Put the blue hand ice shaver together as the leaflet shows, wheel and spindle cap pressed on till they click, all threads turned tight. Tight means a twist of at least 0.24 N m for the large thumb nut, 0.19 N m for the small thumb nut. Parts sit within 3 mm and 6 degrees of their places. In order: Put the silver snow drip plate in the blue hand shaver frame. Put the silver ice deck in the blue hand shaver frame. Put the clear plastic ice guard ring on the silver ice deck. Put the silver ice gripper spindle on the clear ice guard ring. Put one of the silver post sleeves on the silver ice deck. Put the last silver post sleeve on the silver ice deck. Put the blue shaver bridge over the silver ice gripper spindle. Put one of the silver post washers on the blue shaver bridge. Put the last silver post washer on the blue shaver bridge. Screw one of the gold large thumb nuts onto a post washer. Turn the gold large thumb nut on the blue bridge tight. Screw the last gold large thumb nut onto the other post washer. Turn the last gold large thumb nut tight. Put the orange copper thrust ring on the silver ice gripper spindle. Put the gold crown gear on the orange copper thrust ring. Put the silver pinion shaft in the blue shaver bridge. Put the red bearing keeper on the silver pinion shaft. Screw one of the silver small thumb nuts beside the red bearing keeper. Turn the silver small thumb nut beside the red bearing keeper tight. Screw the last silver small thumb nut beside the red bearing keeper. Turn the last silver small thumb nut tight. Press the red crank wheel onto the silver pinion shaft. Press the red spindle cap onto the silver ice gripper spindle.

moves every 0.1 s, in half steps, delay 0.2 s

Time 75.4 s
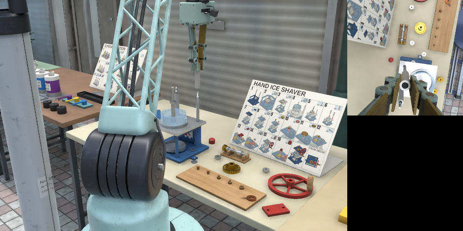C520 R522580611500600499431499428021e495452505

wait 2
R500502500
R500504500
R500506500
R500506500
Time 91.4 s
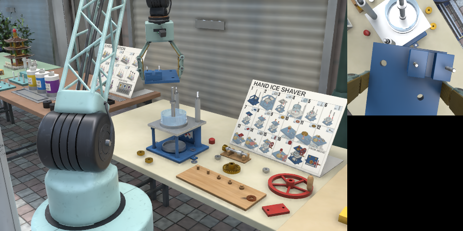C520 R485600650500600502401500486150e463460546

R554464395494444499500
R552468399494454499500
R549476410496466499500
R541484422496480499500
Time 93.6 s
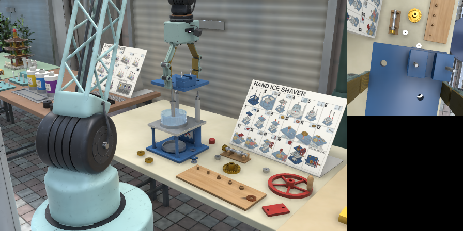C520 R507597609500600500431500427150e471444519

R500500498
R500502498
R500502500
R500502500
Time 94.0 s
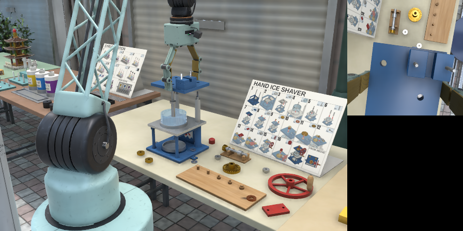C520 R507599609500600500431500427150e471445520

R500500500
R498502498
R498500498
R500502500
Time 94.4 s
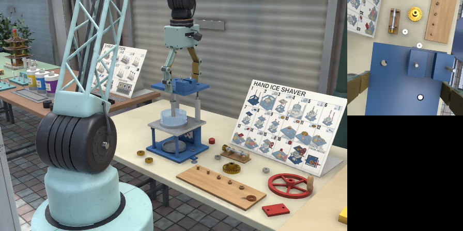C520 R507601609500600500431500427150e472445521

R500502500
R500504500
R500502498
R500502498
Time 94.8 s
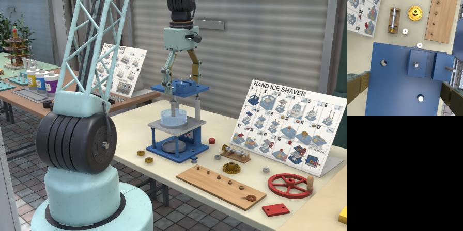C520 R506603609500600500431500427150e472446522

R500504498
R500504500
R500504500
R500504500
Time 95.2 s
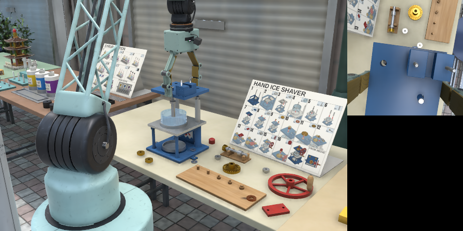C520 R506605609500600500431500427150e472446523

R500504500
R500502498
R500502498
R500504500
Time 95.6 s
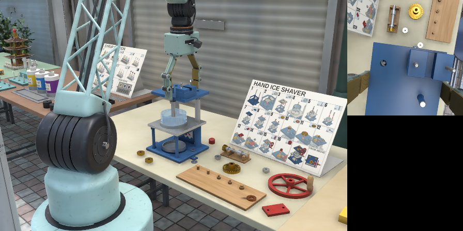C520 R507608609500600500431500427150e473447525

R500504500
R500502500
R500502500
R500504500
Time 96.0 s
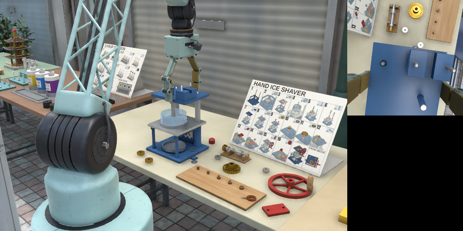C520 R506611609500600500431500427150e473448526

R500504500
R500504500
R500502498
R500500498
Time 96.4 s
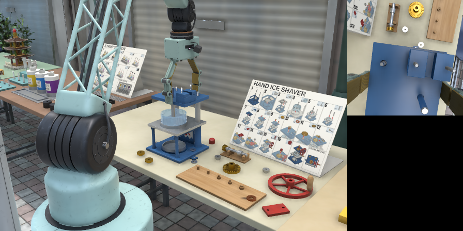C520 R507613609500600500431500428150e474449527

hold
R500498500
hold
hold
